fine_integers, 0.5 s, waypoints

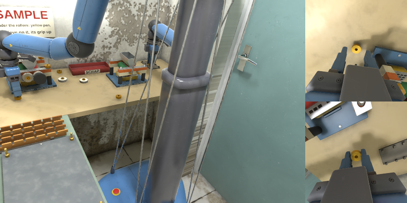R 430 -208 77, 0 0 -100, 97 -23 0, 27. L 369 516 45, 0 -1 -100, 99 12 0, 46. Base. Camera -634 500 572, 70 -50 -51, -52 -85 12
43039,-20761,7726,24580,19525,-15,2651,36852,51641,4540,20811,23448,-42,4623,0,0,0

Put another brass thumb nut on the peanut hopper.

43029,-20777,7740,24579,19526,-13,0,36931,51615,1566,20856,23508,0,4623,-5,0,0
